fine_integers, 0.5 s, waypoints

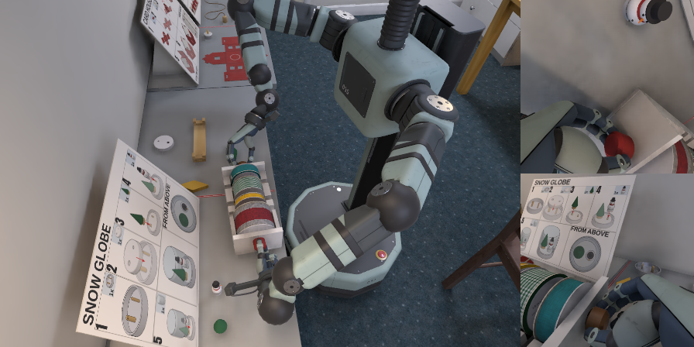R 463 5 67, 14 70 -70, 99 -16 5, 23, tips 13 22 104, 18 56 105, 4 57 106, -11 51 102. L 506 267 61, -18 -98 1, 17 -3 99, 21, tips 13 -21 104, 20 -55 105, 5 -53 104, -8 -34 51. Base. Camera 653 647 839, -23 -59 -77, -93 36 0
46293,475,6712,-19077,-16630,-8450,2269,1320,2150,10398,1835,5638,10535,363,5722,10550,-1058,5063,10239,50550,26700,6068,15720,-77,-2788,2070,1319,-2115,10410,1956,-5547,10519,478,-5343,10432,-819,-3394,5091,0,0,0

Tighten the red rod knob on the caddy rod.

46621,252,6629,-18477,-11896,-2421,825,1331,3632,10008,1744,4734,10237,371,5123,10356,-1060,5126,10240,50490,26657,6007,14679,-5671,2917,606,1482,-3971,9840,1811,-4488,10224,461,-4643,10236,-818,-3393,4833,-5,-3,1
